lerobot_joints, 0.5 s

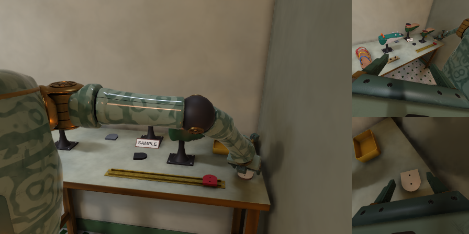R joints 99 130 -135 64 -21 13 -58, -7 -852 41, 31 -62 -72, -90 -44 -1, 82. L joints 57 55 -30 128 -83 67 -51, 405 96 346, 6 -94 -33, -100 -4 -7, 110. Torso joints 284. Base. Camera -555 -99 576, 75 -56 -34, -59 -81 2
{"right_j1.pos": 98.7, "right_j2.pos": 129.8, "right_j3.pos": -134.8, "right_j4.pos": 63.8, "right_j5.pos": -20.6, "right_j6.pos": 12.9, "right_j7.pos": -58.2, "right_grip.pos": 75, "left_j1.pos": 56.6, "left_j2.pos": 54.7, "left_j3.pos": -30.4, "left_j4.pos": 127.5, "left_j5.pos": -83.1, "left_j6.pos": 67.1, "left_j7.pos": -51.1, "left_grip.pos": 100, "t1.pos": 283.6, "forward.pos": 0.0, "left.pos": 0.0, "turn_left.pos": 0.0}

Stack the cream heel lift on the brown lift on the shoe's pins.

{"right_j1.pos": 106.4, "right_j2.pos": 127.8, "right_j3.pos": -139.5, "right_j4.pos": 57.4, "right_j5.pos": -22.1, "right_j6.pos": 15.5, "right_j7.pos": -60.7, "right_grip.pos": 75, "left_j1.pos": 56.6, "left_j2.pos": 54.7, "left_j3.pos": -30.4, "left_j4.pos": 127.5, "left_j5.pos": -83.1, "left_j6.pos": 67.1, "left_j7.pos": -51.1, "left_grip.pos": 100, "t1.pos": 283.6, "forward.pos": 0.0, "left.pos": 0.0, "turn_left.pos": 0.0}
